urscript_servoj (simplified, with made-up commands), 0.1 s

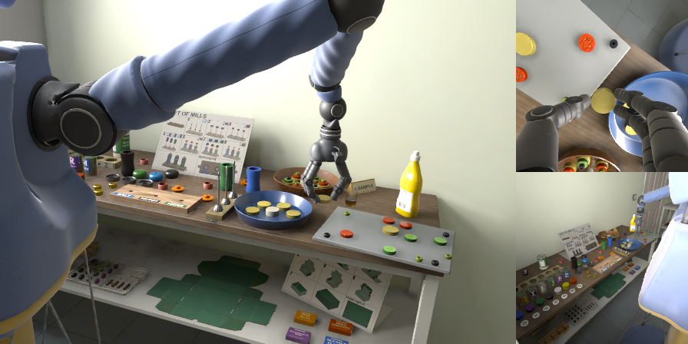R joints 9 119 -29 113 -61 18 2, 462 -758 100, 1 -1 -100, -27 96 -1, 38, tips 0 -30 177, 15 30 178, -15 31 178. Torso joints 548. Base. Camera -793 -679 577, 94 10 -32, 12 -99 5
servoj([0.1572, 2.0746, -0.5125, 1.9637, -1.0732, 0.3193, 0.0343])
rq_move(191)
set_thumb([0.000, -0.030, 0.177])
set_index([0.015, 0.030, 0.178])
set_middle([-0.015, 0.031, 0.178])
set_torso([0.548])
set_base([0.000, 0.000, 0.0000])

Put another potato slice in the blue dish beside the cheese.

servoj([0.1877, 2.0782, -0.5037, 2.0794, -1.0784, 0.2919, 0.1505])
rq_move(215)
set_thumb([0.000, -0.026, 0.176])
set_index([0.015, 0.028, 0.178])
set_middle([-0.015, 0.028, 0.178])
set_base([0.000, 0.000, -0.0004])
